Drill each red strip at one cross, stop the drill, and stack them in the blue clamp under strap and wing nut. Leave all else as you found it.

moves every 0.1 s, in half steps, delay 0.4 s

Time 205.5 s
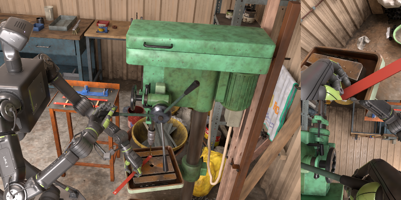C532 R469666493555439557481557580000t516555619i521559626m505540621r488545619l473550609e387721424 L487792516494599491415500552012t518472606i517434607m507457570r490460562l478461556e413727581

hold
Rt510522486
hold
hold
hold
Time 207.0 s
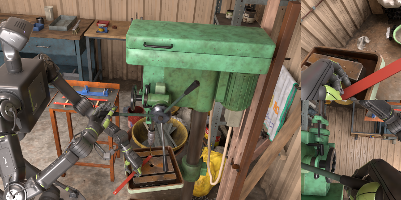C532 R469666493555439557481557580000t516555619i521559626m505540621r488545619l473550609e387721424 L487792515494599491415500552012t518472606i517434607m507457570r490460562l478461556e413727581

hold
hold
hold
hold
hold
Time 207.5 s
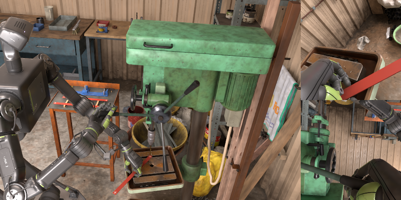C532 R469666493555439557481557580000t516555619i521559626m505540621r488545619l473550609e387721424 L487792515494599491415500552012t518472606i518434608m507457570r490460562l478461556e413727581

Ri499476490
hold
Ri500477490
Rt511522485i503478491
Rr500499500 Li500500499
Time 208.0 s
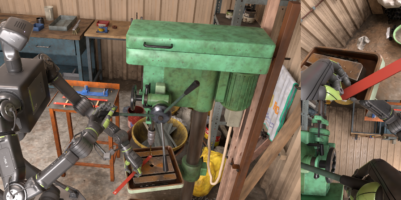C532 R469666493555439557481557580000t516555619i521559626m505540621r488545619l473550609e387721424 L487792515494599491415500552012t518472606i518434608m507457570r490460562l478461556e413727581

R499504492499498498500i501476490 Li500500499
R495522493498498488500i499475489
R493546492495498476500t509521486i497474488r501497499 Li500500501
R495562491495498470500i494473487
R496566491496500465500i496474488
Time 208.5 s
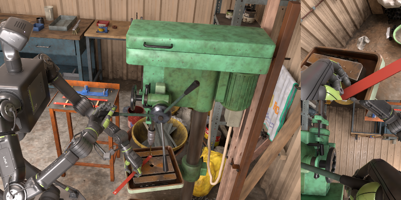C532 R468666493555439557481557580000t516556619i520561626m505540621r488545619l473550609e387721424 L487792516494599491415500552012t518472606i518433608m507457570r490460562l478461556e413727581

R501566491496500465500i499476489 L499498498
R504562492496498467500i498475489
R505554492496498472500i499476489r500498499
R505544492495498476500i501477490m500499499
R505532492496498482500
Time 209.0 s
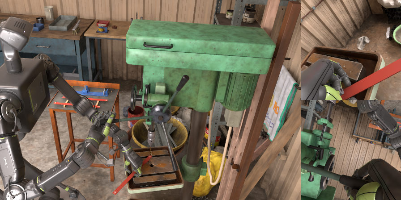C532 R467677493541430559494562578000t517556619i522560626m505539620r489545620l473550609e381729432 L487792516494599491415500552012t518472606i518434607m507457570r490460562l478461556e413727580

R504524492497498486500i502477491m500499500
R504518492496500491500i503477491m500500501r501497499
R504514492496500495500
R501510491497498497500i501476490m501498499
R501508491497498497500i498474488r500498499
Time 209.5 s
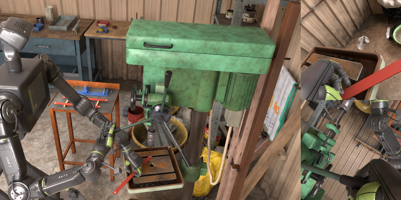C532 R467690493522423560509563577000t516556619i517561626m505540620r488545619l473550609e381734441 L488792515494599491415500552012t518472606i518434608m507457570r490460562l478461556e413727580

R503508490i499475489m499500500 L503500497
R503508490497500499500t503521487i501476490m499498498r500499500 L504502494t500496501i500505500m500500505r500500504l501500503
R503508490497500497500t507521487m500496497r501498499
Ri502477490m500499499r501497499 L499500498t499496500i500504500
R499506492497500499500t510521486m500502501 Lt499502500i500504501l500500501
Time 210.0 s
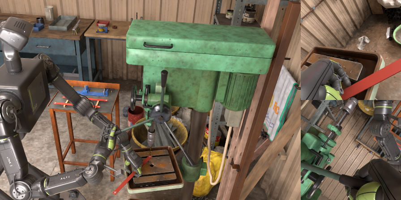C532 R468693493517422561513563577000t519555619i519561626m506541622r488545619l473550609e381735443 L488792515494599491415500552012t518472606i518434608m507457570r490460562l478461556e413727580

R501508491497500499500i504477491m500502502r500498499 Lt500502499i500501500
R502510493497498497500m500501501 Lt500499499i500502499m500500499r500500499l500500499
R502512493m500499500 L498502501t501495498i501503498m500500497r500500497l500500498
R504512492t509521487m500498499 Ll500500497
R504514492497500499500i504476490 Li501504499m500500497r500500497
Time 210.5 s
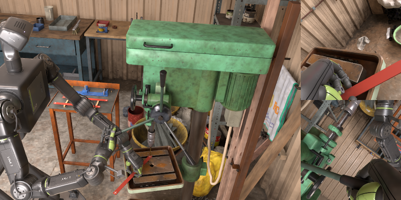C532 R468693493516422561515563577000t516555619i515561626m504540621r489545620l473550609e382735443 L488792515494599491415500552007t517470607i518438608m507457575r490460566l479461559e414726579

R504514492497500497500m501500500 Li500505498m500500497r500500497l501499498
R505516492i499476490 Lt500496498i501506498m500500497l501499498
R508516488497502499500t504521487i492477490m500498499 Lt500495498i501507497m500500497r500500497l501499498
R510516488499502498500t499522486i491481492r500501501
R511516489499502498500 Lm500500497r500500497l500500498
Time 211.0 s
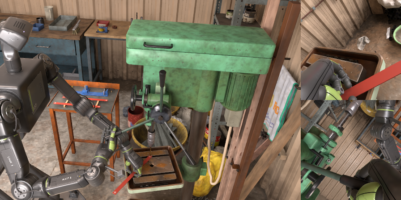C532 R468694493514422561516562576000t517555619i520561626m504540621r488545619l473550609e383735444 L488792515494599491415500552007t518469606i518438607m507457571r491460563l479461557e414726579

R509518490499502498500t502521487i494479491
R507518491497502499500t504521487r500499499 Lm500500497r499499498l500500498
R505520492497502499500t506521487i498478490m501500500
R505520492i504474489m500501500
R505520492499500498500r500501501 Lm500499498r500499499l500499499
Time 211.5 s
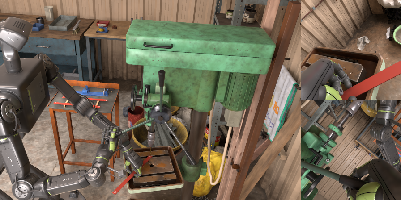C532 R468695493511422561517562576000t517555619i525559626m505539621r488545620l473550609e383735444 L488792515494599491415500552007t518469606i518438608m507457567r491460559l479460554e414726579

R507522491i502475489m500499499
R507522491497502499500t507522486i500477490m500499500
R507522491497502499500t504522486m500498499r500499499 Lm500499500r500498499l500499499
R509522490499502498500
R511522489i496479491
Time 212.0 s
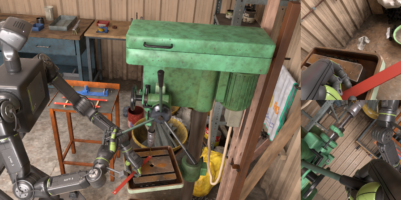C532 R469696493509422562519562576000t516555619i520560626m505540621r488544619l473550609e384735445 L488792515494599491415500552007t517469606i518438608m507456564r490459557l479459552e414726579

R511522489499502498500
R511524489
R511524489499502498500
R511524489
R513524489499504498500
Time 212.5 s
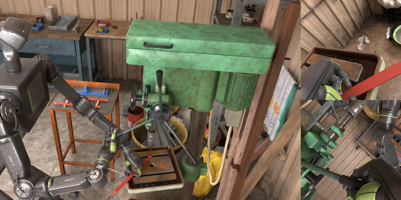C532 R469697493507422562520562576000t517554619i524558626m505539620r488544619l473550609e385735445 L488792515494599491415500552007t517469607i518438608m507455563r490457556l478458551e414726579

hold
R513524489499504498500
R513524489499502498500
R513524489
hold
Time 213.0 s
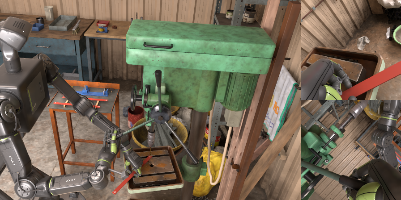C532 R469698493504422562522562576000t517554619i525558625m505539620r488544619l473550609e386735446 L488792515494599491415500552007t517469607i518438608m507455563r490457556l478458551e414726579

R511520489500504500500
hold
hold
hold
R508516488
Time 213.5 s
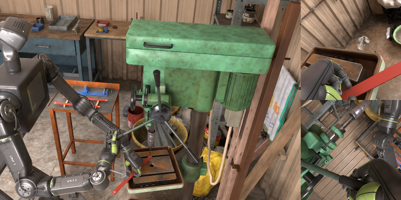C532 R469699493503422563523561576000t517554619i525558625m505539620r488544619l473550609e386735446 L488792515494599491415500552007t517469607i518438608m507455563r490457556l478458551e414726579

hold
hold
R508514488
R508516488
R508516488499504498500
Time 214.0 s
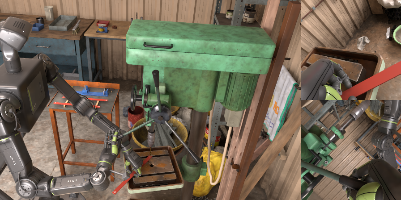C532 R470700493503422562523561575000t517554619i525558625m505539620r488544619l473550609e386735446 L488792515494599491415500552007t517469607i518438608m507455563r490457556l478458551e414726579

hold
R508516488
R508516488499502498500
hold
R508516488
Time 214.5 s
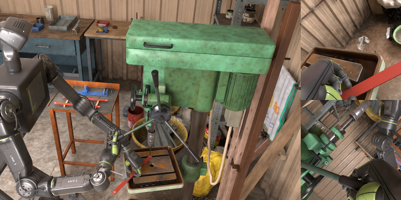C532 R470700493503422562524561575000t517554619i525558625m505539620r488544619l473550609e386735447 L488792515494599491415500552007t517469607i518438608m507455563r490457556l478458551e414726579

hold
R508516488
R510516488499504498500
hold
hold
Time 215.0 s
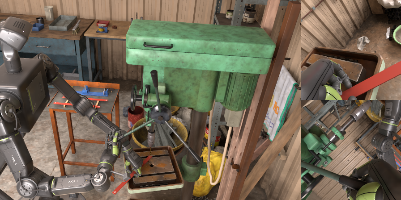C532 R470701493501422563524561575000t517554619i525558625m505539620r488544619l473550609e387735447 L488792515494599491415500552007t517469607i518438608m507455563r490457556l478458551e414726579

R510516488
R510516488499502498500
hold
hold
R510516488499504498500
